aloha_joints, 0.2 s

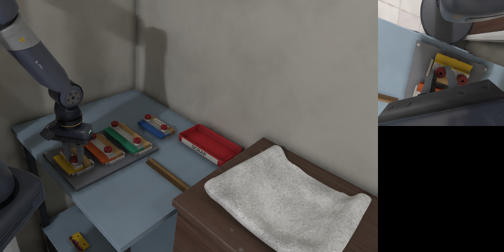R joints 34 21 129 0 30 143, 265 -136 56, 0 0 -100, -7 100 0, 26. Torso joints 531. Camera -380 -543 652, 84 9 -53, 17 -98 10
[0.585, 0.375, 2.247, -0.003, 0.521, 2.491, 0.24, 0.531]

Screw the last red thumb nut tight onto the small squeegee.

[0.584, 0.375, 2.247, -0.002, 0.522, 2.496, 0.36, 0.531]
